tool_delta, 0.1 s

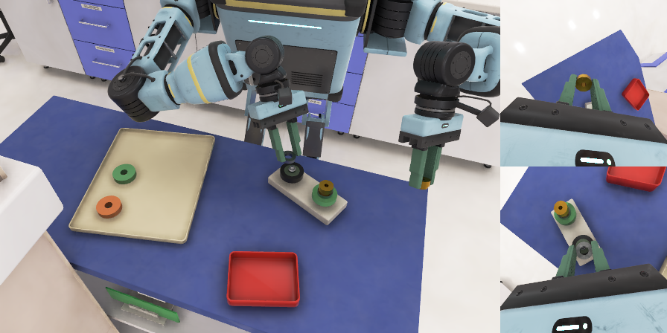R 77 602 582, 24 85 -47, -89 0 -46, 29. L 312 557 469, -3 88 -47, -84 -28 -46, 27. Base. Camera 697, -1 74 67, 100 1 0

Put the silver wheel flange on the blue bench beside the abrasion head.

R462515484500500500494 L500500500500500500494 B500500500
